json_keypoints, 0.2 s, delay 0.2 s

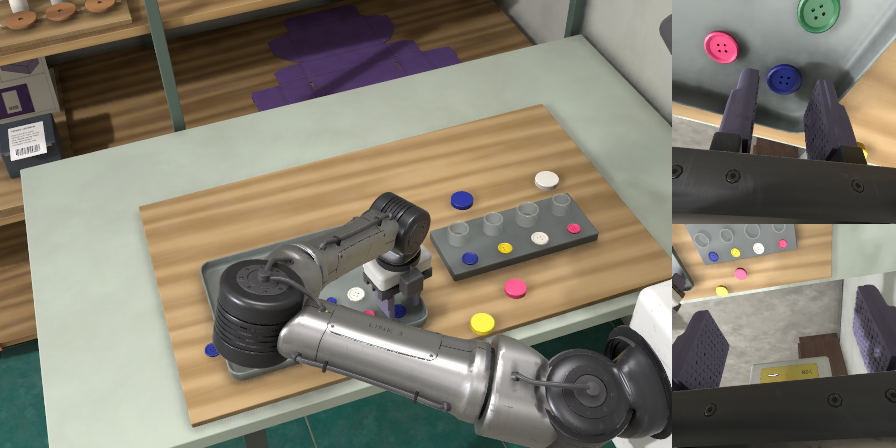R 581 -75 1285, 0 0 -100, 0 -100 0, 94. L 432 293 869, 0 0 -100, 21 -98 0, 36. Base. Camera -402 622 1949, 68 -19 -71, -32 -95 -5
{"right": {"points": [581.3, -74.8, 1405.1, 581.3, -17.8, 1285.1, 581.3, -131.8, 1285.1]}, "left": {"points": [432.3, 292.3, 989.1, 437.8, 265.1, 869.0, 425.9, 319.9, 869.2]}, "base": [0.0, 0.0, 0.000]}

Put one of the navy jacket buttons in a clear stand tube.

{"right": {"points": [581.4, -74.9, 1405.2, 581.4, -17.9, 1285.2, 581.4, -131.9, 1285.2]}, "left": {"points": [432.4, 292.2, 974.1, 438.0, 265.1, 854.0, 426.0, 319.9, 854.2]}, "base": [-0.2, 0.0, 0.000]}
